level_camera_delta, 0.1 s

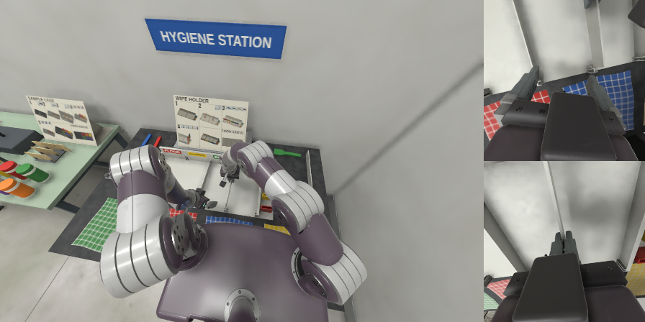R -56 799 438, 2 100 7, 99 -1 -16, 8. L -174 756 307, 24 90 36, 85 -2 -52, 94. Base. Camera 873, 0 82 58, 100 0 0

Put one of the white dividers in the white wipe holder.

R500504500500500500492 L500500500500500500500 B500500500
